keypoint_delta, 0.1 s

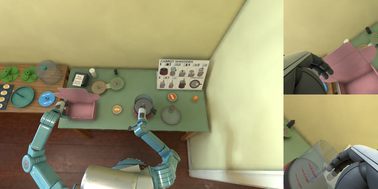R 11 1272 403, 12 92 36, 5 -37 93, 50, tips 15 14 124, 22 79 125, 4 79 125. L -484 1066 345, -1 100 0, 22 0 -98, 66, tips 15 -6 124, 21 -87 125, 4 -87 125. Base. Camera 1468, 0 92 40, 100 0 0

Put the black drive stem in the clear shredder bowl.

R500478500t500500500i500500500m500500500 Lt500500500i500500500m500500500 B500500500
